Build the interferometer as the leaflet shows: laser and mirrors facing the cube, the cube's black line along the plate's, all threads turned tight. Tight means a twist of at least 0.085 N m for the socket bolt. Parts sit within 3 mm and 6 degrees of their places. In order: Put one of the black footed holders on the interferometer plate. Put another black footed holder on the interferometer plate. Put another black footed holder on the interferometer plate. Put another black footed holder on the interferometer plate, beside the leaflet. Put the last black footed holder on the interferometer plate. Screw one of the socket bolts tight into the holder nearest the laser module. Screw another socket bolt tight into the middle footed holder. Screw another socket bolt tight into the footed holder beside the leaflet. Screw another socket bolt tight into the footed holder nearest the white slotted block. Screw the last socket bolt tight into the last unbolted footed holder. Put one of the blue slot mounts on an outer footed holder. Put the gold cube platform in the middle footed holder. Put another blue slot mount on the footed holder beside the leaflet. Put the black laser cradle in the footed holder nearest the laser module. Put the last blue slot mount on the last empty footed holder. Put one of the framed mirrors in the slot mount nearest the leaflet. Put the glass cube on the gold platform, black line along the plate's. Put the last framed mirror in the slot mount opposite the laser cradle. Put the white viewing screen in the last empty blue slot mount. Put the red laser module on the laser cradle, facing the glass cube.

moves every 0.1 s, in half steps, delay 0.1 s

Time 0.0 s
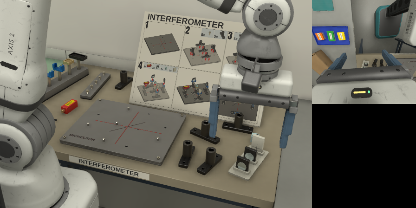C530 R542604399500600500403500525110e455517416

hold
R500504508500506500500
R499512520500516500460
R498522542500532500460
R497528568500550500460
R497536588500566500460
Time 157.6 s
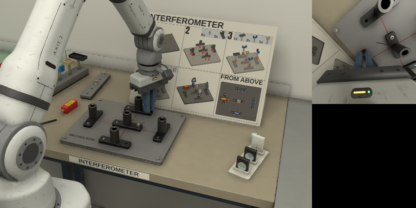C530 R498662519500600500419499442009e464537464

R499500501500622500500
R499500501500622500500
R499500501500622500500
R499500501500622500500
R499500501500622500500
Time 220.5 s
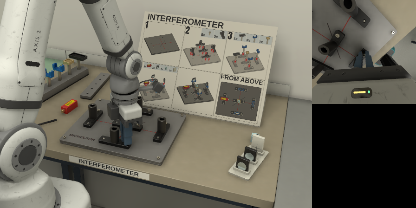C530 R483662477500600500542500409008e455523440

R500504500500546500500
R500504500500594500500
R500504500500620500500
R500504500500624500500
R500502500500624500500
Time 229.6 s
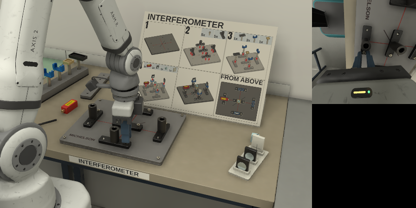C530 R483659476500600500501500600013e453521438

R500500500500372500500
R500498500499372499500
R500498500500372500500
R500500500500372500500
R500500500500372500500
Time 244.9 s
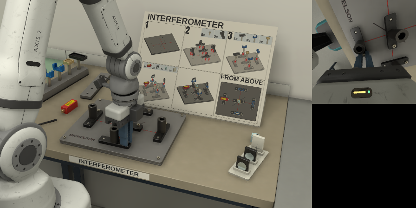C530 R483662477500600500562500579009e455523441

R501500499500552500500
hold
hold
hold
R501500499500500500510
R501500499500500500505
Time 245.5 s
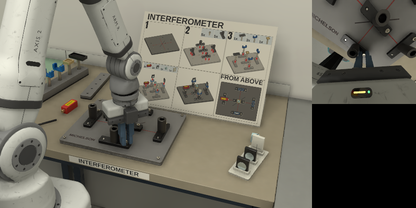C530 R483662477500600500589500545009e455523441

hold
hold
R500494500500474500500
R500482500500430500500
R500478500501394499500
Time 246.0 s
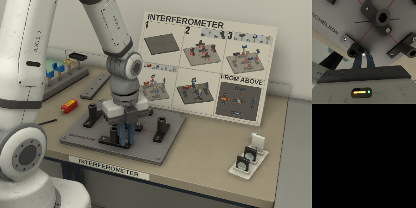C530 R483662476500600500587501549014e455523440

R499484499501382499500
R499496499500380500500
R500500500499380499500
R501500501499380499500
R500498500500380500500
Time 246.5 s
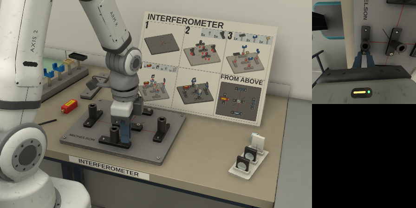C530 R483659476500600500508500600014e453521438

R500500500499380501500
R500500500500380500500
R500500500500380500500
R501500499500380500500
R501500499499380499500
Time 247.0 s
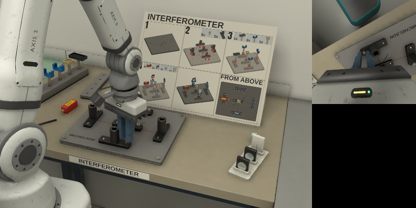C530 R483659476500600500418500557014e453521438

R500500500499380499500
R499500501500380500500
R500500500500380500500
R500500500500380500500
R499500499500380500500
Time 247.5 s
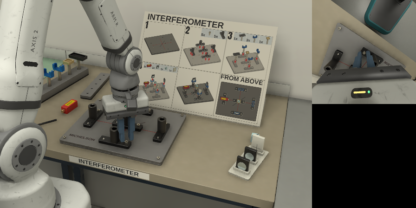C530 R483659476500600500409500458014e454522438

R500500500500380500500
R500500500500380500500
R500506500501380499500
R500518500501380499500
R500522500500400500500
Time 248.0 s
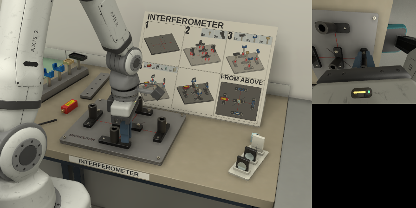C530 R483660476500600500491500400014e454522438

R500514500500438500500
R500504500500472500486
hold
hold
hold
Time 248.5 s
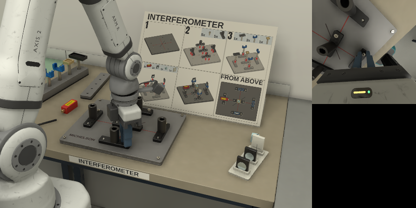C530 R483662476500600500540500408012e456523441

hold
hold
R501502499500526500500
R501502499500572500500
R501502499500608500500
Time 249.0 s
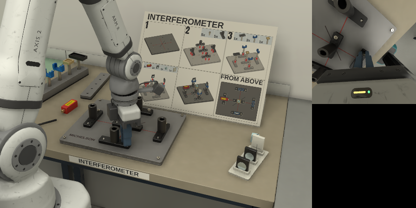C530 R483662476500600500530500405008e455523441

R501502499500622500500
R501502499500624500500
R501502499500624500500
R501502499500624500500
R500502497500624500500
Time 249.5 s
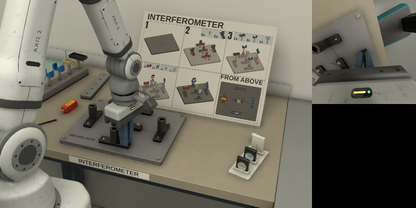C530 R483662477500600500434500425008e455523441

R500502497500624500500
R500502497500624500500
R500502497500626500500
R500502497500626500500
R500502497500624500500
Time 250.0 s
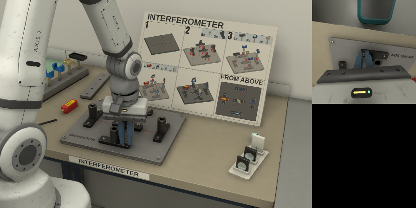C530 R483662477500600500402500521008e455523441

R500502497500624500500
R500502497500624500500
R500502497500624500500
R500502497500626500500
R501502499500626500500
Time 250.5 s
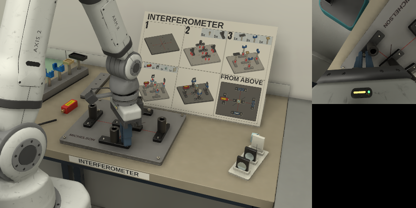C530 R483662476500600500469500595009e455523441

R500502497500626500500
R500502497500626500500
R499502499500626500500
R499502499500624500500
R500502500500598500500
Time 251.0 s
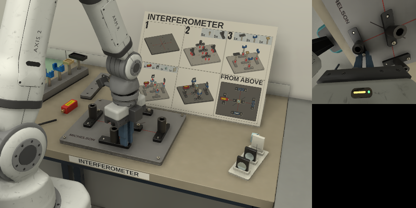C530 R483662476500600500569500573009e455523441

R500502500500554500500
hold
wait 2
R500502500500502500510
R500502500500502500505
hold
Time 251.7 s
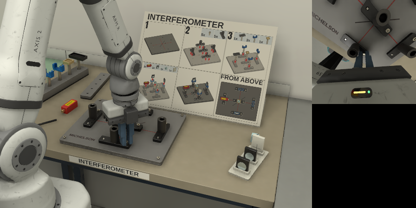C530 R483662476500600500589500546008e456523441

hold
R499502499500474500500
R499500499500430500500
R499500499500394500500
R501500499500380500500
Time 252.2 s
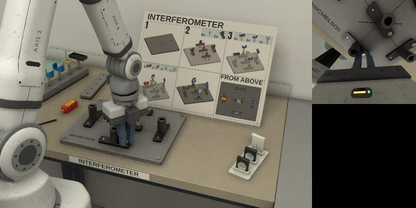C530 R483662476500600500578500562013e455523441

R501500499500378500500
R500500500500376500500
R500500500500398500500
R500504500500438500500
R500506500500474500487
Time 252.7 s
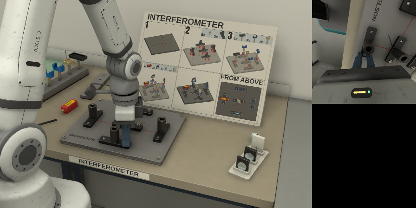C530 R483662476500600500488500599013e455523441

hold
R500506500500498500500
hold
hold
hold
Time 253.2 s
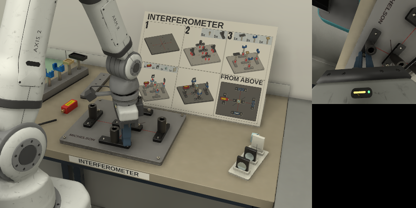C530 R483662476500600500476500597009e455523441

R500506497500528500500
R500506497500574500500
R500506497500612500500
R500506497500628500500
R499506499500632500500
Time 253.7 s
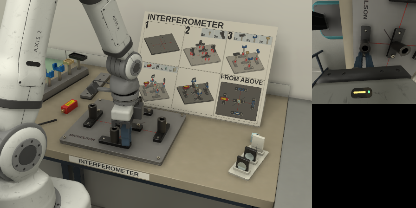C530 R483662476500600500528500596009e456523441

R499506499500632500500
R499506499500606500500
R500506500500558500500
R500506500500520500500
hold
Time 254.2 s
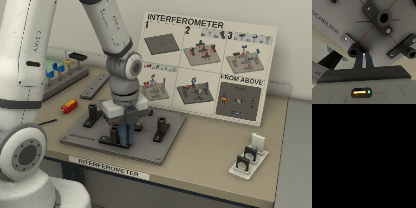C530 R483662476500600500588500547009e456523441

hold
R500506500500502500510
R500506500500502500505
hold
hold
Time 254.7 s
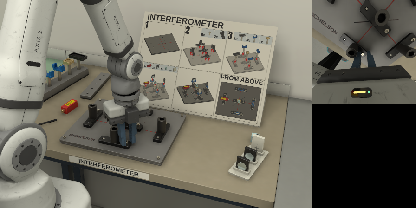C530 R483662477500600500588500547015e456523441

hold
R497506500500502500500
R496496498
R497478500
R500456500
R501436499
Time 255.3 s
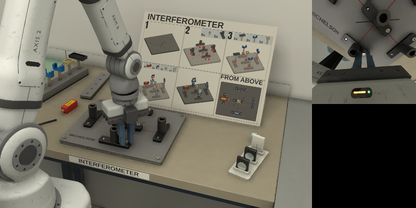C530 R483661476500600500589500546013e454522439

R499432501500500500500
R496436504500498500500
R485450516500488500540
R466464531500472500500
R443474553500454500500
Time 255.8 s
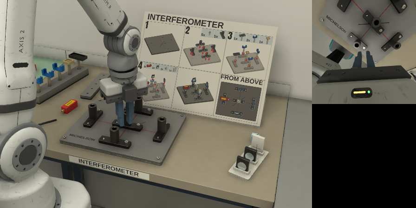C530 R482646477500600500587500549013e445518428

R424482573500436500500
R410488583500426500500
R403492590500420500500
R402494591500420503500
R403498592500418503500
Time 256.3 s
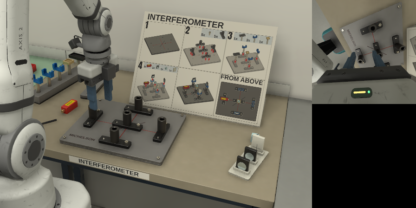C530 R463641495501600500550500587053e440518432

R404502591501418501500
R402502591501418501500
R402504591501420501500
R403504592500420500500
R403506592500420500500
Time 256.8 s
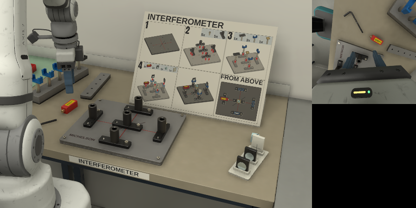C530 R438641517500600500482500598053e434522447

R402506591501418501500
R406508587501422501500
R415510579501428501500
R431510564500442500500
R452510545500460500500
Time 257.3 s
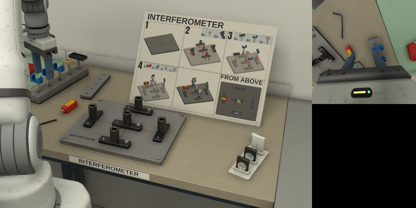C530 R415642538500600500424500565053e425531463

R474508524501478501500
R490504510
hold
hold
hold
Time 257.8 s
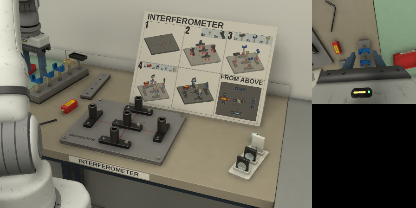C530 R408644545500600500413500549053e421535468

R500506500
R499512501500502500500
R499524501
R500532500
R501530499
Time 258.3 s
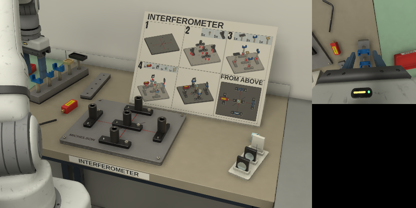C530 R407647545500600500413500549053e421535470

R500520500
R500510500
hold
hold
R500500500500500500478
hold
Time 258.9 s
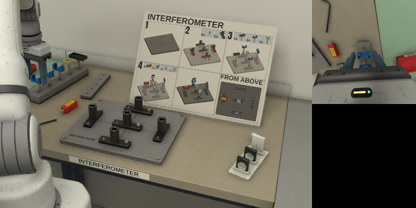C530 R408651545500600500413500549053e421537472

hold
hold
hold
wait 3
R501484499
R501468499
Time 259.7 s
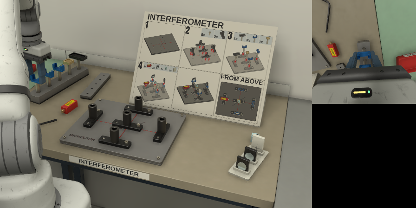C530 R407651545500600500413500549040e421537472

R500458500
R500460497
R510466490
R522470477500498500500
R544474456500496500500
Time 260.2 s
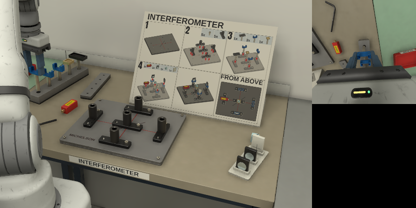C530 R408643544500600500413500549040e422534468

R563480436500494500500
R581484420499494499500
R588484410499492499500
R593486406499492499500
R594488405500492500500
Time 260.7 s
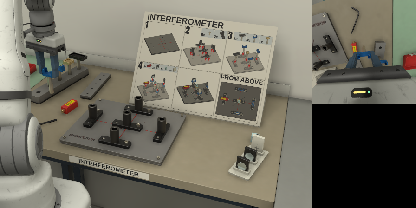C530 R424638528500600500411500545040e429525453

R594490407500494500500
R594490407499492499500
R594492407499492499500
R596492406499492499500
R596494406499492499500
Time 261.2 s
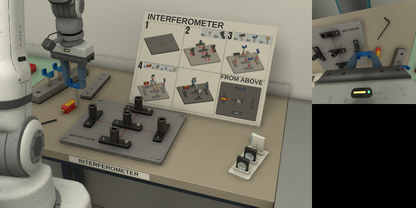C530 R448636505499600501408499539040e436518434

R594496407499492499500
R587498414499494499500
R577500424499494499500
R556502443
R538502465499496499500
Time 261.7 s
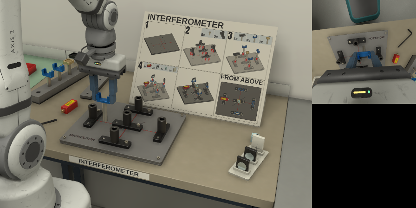C530 R470635484499600501406499533040e438516421

R519502482
hold
hold
hold
R500502503
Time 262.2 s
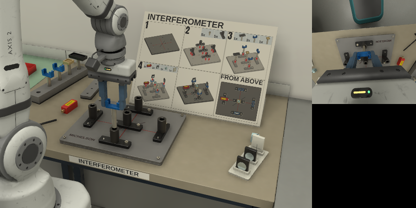C530 R475635479500600500405500532040e438516420

R500504503
R500506503
R500508500
R500510500
R500512500
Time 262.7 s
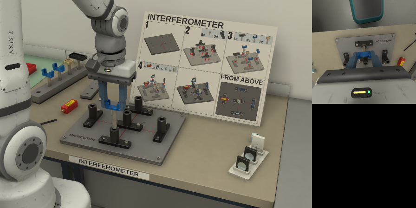C530 R475637479499600500405499532040e439516421

R500520500
R500528500
R500536500
R500538500
R500532500
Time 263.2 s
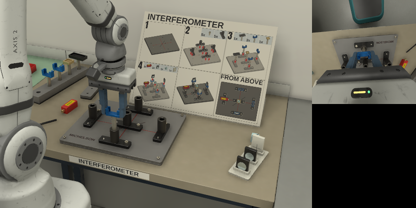C530 R475643479500600500405499532040e441517425

R500520500
R500508500
hold
hold
R500504500500500500511
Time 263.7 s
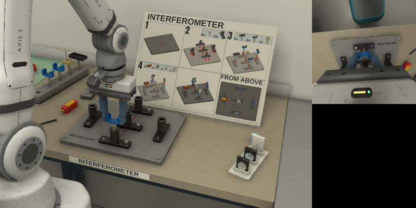C530 R475647479499600500405499532040e444517428

hold
hold
hold
R500490500
R500476500
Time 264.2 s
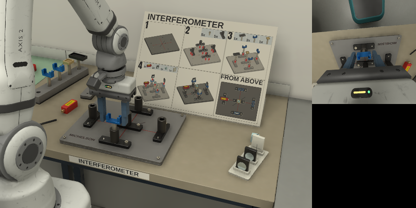C530 R475647479500600500405499532051e444518429

R500466500
R501464499
R498468507
R491476519500502500500
R478482544500504500490
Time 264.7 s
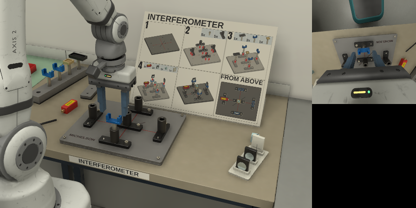C530 R475640480500600500405499532051e440516424

R465488574500504500500
R454496597500504500500
R446500613500506500500
R443502621500508500500
R443502624501508501500
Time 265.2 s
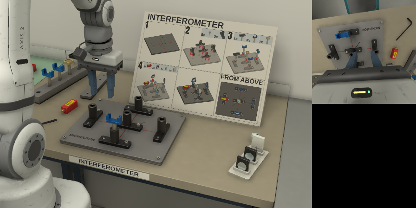C530 R464638501500600500407500536041e441518433

R443506624501506501500
R443506621501506501500
R441508622501506501500
R441508622501508501500
R443510624501508501500
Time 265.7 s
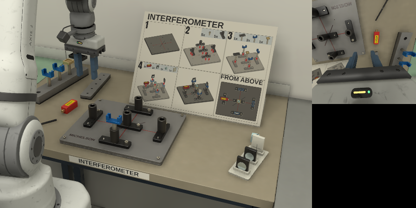C530 R449639532500600500409500541041e439526455

R443510624501506501500
R443512624501506501500
R443512621500506500500
R445514617500506500500
R449514610501506501500
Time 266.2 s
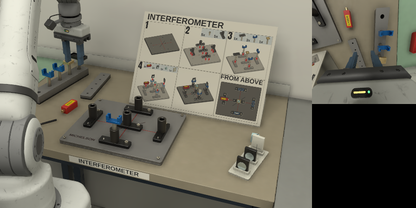C530 R435641562500600499412500547041e434541477

R460516589503506500500
R474514560
R486510532
R495504513
hold
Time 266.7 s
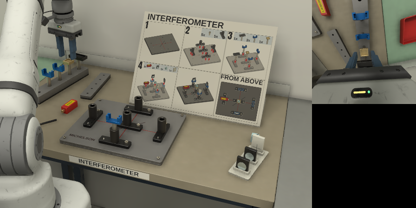C530 R427645579500600500413500549041e429556491

R500498500
R500498500
hold
R500504500
R501512499
R501520499
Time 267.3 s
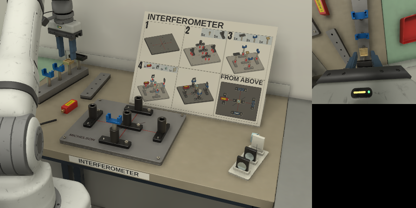C530 R427645579500600500413500549041e429557491

R501524499
R500522500
R500516500
R500508500
hold
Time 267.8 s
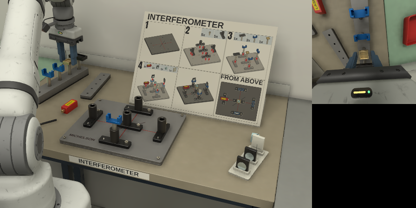C530 R427650579500600500413500549041e429558492

hold
R499500499500500500478
hold
hold
hold
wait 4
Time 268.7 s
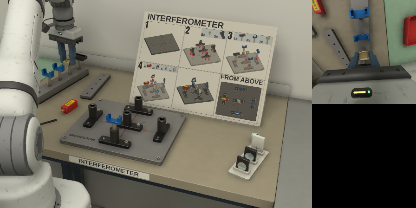C530 R427650579500600500413500549028e429558492

hold
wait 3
R500484500
R500468500
R500456500
R503456497
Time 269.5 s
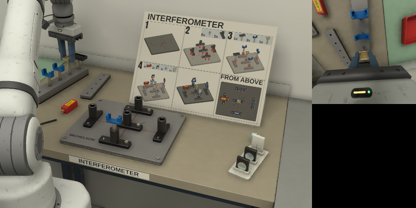C530 R427646579500600500413500549028e429557492

R509462489
R519468474
R535474446499496501500
R551478423500494500500
R566482403500494500500
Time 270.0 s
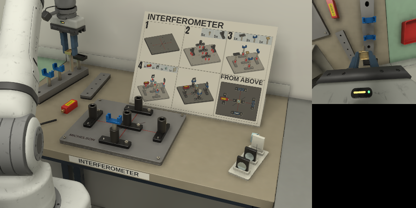C530 R432638572499600500412500548028e431550486

R573484394500494500500
R576486391497492500500
R577488388499492499500
R575490390499492499500
R575490390500492500500
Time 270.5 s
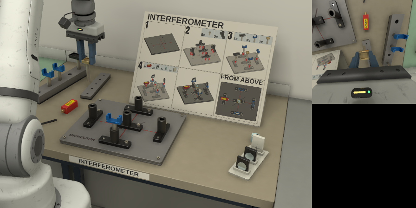C530 R450635545500600500409500542028e439533467

R575492390500492500500
R576492391499492499500
R577494388499492499500
R576496391497492500500
R572498398499494499500
